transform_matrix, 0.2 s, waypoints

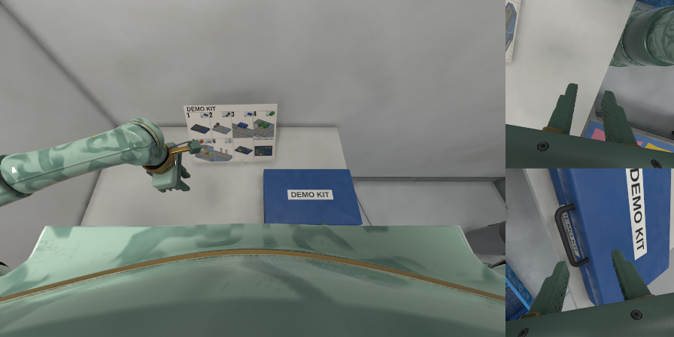R 192 -263 159, 56 -1 -83, 83 0 56, 51. L 298 194 401, 2 -13 -99, -99 -12 0, 30. Base. Head 0 63. Camera 73 0 925, 45 0 -89, 0 -100 0
right matrix: 0.007 0.828 0.561 0.192 1.000 -0.003 -0.008 -0.263 -0.005 0.561 -0.828 0.159; gripper: 0.051
left matrix: 0.117 -0.993 0.021 0.298 -0.984 -0.119 -0.133 0.194 0.135 -0.005 -0.991 0.401; gripper: 0.030
base: 0.000 0.000 0.000
head: -0.001 1.100

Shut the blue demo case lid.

right matrix: 0.006 0.868 0.497 0.210 1.000 -0.002 -0.008 -0.272 -0.006 0.497 -0.868 0.197; gripper: 0.059
left matrix: 0.120 -0.993 0.019 0.299 -0.984 -0.121 -0.134 0.193 0.135 -0.003 -0.991 0.401
